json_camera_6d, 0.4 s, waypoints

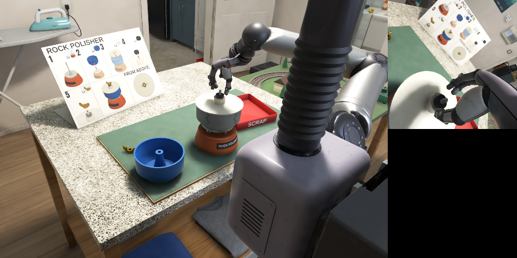R 80 -123 893, -3 84 54, -64 -43 63, 38, tips 13 13 105, 20 65 106, 5 64 105, -9 34 55. Base. Camera 1471, 3 -84 -54
{"arm": {"position": [0.080, -0.123, 0.893], "rotation": [-0.768, 0.332, -0.548, -0.640, -0.432, 0.635], "gripper": 0.038, "thumb": [0.013, 0.013, 0.105], "index": [0.020, 0.065, 0.106], "middle": [0.005, 0.064, 0.105], "ring": [-0.009, 0.034, 0.055]}, "base": [0.000, 0.000, 0.000]}

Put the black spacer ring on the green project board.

{"arm": {"position": [0.080, -0.111, 0.903], "rotation": [-0.768, 0.332, -0.548, -0.640, -0.432, 0.635], "gripper": 0.025, "thumb": [0.013, 0.020, 0.105], "index": [0.020, 0.055, 0.106], "middle": [0.005, 0.057, 0.105], "ring": [-0.009, 0.034, 0.056]}, "base": [0.000, 0.000, 0.000]}
